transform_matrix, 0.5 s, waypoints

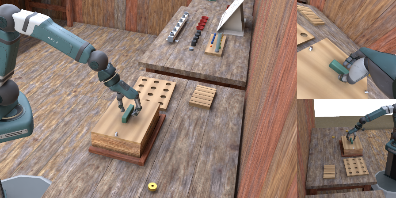R 479 -338 112, 4 3 -100, 72 -70 1, 33, tips 15 23 124, 21 70 126, 4 70 125. Base. Camera 16 -1313 858, 41 73 -54, 89 -46 6
matrix: 0.696 0.717 0.038 0.479 0.717 -0.697 0.026 -0.338 0.045 0.009 -0.999 0.112; gripper: 0.033; thumb: 0.015 0.023 0.124; index: 0.021 0.070 0.126; middle: 0.004 0.070 0.125
base: 0.000 0.000 0.000

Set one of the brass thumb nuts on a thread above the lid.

matrix: 0.705 0.708 0.045 0.478 0.708 -0.706 0.025 -0.338 0.049 0.014 -0.999 0.159; index: 0.021 0.071 0.126; middle: 0.004 0.071 0.125
